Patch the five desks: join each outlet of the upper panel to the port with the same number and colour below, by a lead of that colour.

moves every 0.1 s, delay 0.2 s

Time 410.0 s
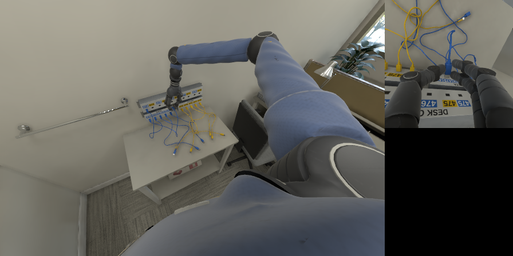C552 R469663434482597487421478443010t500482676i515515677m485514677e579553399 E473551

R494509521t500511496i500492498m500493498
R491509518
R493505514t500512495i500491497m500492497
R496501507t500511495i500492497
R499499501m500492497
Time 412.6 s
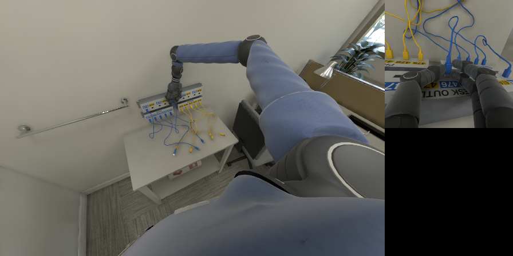C552 R466668453479597486419475447010t500482676i515516678m485514677e567556400 E473551

Ri500487495
Rm500488495
Rt500512496i500490497m500491497
Rt500504499i500497499m500497499
Rt500499500i500501500m500501500
Rt500498500i500502500m500502500
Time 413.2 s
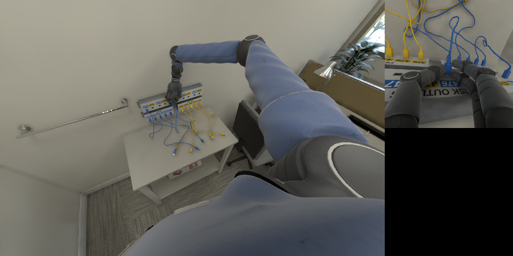C552 R466668454479597487419475446010t500482676i515516678m485514678e567556401 E473551

Rm500502500
hold
Rt500499499
Rm500502500
Rt500498499
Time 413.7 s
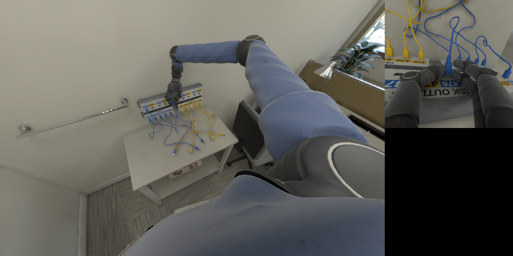C552 R466668454479597487419475446014t500480675i515518678m485516677e567556401 E473551

R498497501
R499497499500499499500m500503501
R501498496504495498500
R502499493508490496500t500499501
R503499490511487494500e497487500
R504499488513485494500t500500501m500499500
R505500487515485494500t500501500i500501500m500501500
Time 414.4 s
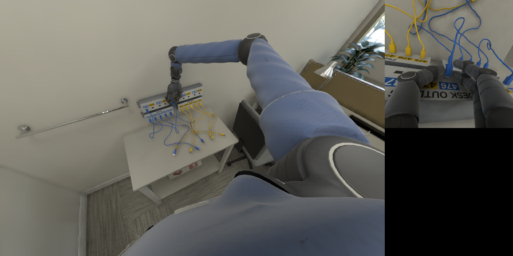C552 R467669451485599495425485435017t500478676i515518678m485518678e569552400 E473551

R506501488515486495500t500501500
R505501489513487497500i500502500m500502500
R504502491511489498500
R502500494507493499500t500499500
Ri500501500
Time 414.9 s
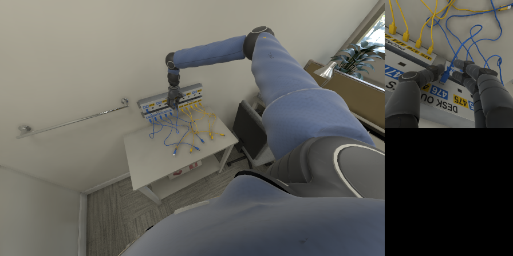C552 R470670447491598517443509418018t500479676i515520678m485520678e574548400 E473551

hold
hold
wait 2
R501499499t500504500i500495500m500496500
R502499499
Ri500495500m500496500
